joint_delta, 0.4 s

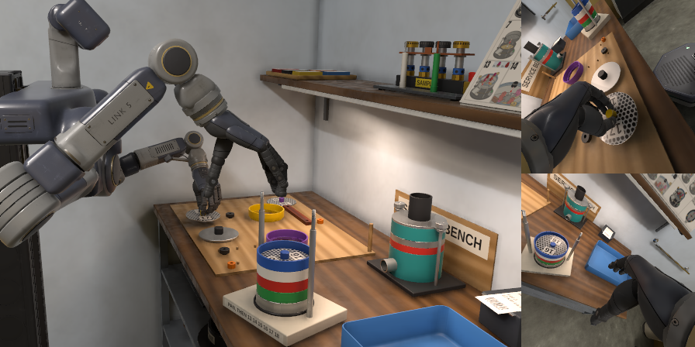R joints 103 97 -46 102 104 -94 7, 339 -430 355, 0 0 -100, 100 0 0, 96, tips 15 -12 123, 21 106 124, 4 106 125, -13 107 122, -28 104 102. L joints 83 58 -67 78 91 -100 -83, 392 410 53, 0 0 -100, -27 96 0, 12, tips 15 -34 123, 21 -62 125, 4 -60 125, -13 -57 122, -28 -59 110. Torso joints 549. Base. Camera 152 -1256 589, 25 94 -24, 97 -25 2

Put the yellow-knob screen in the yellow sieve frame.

R500500500500500500500500t500500500 L395551550410494566605488t503479492i499514495m501506498r500501500l500501500 B500500500
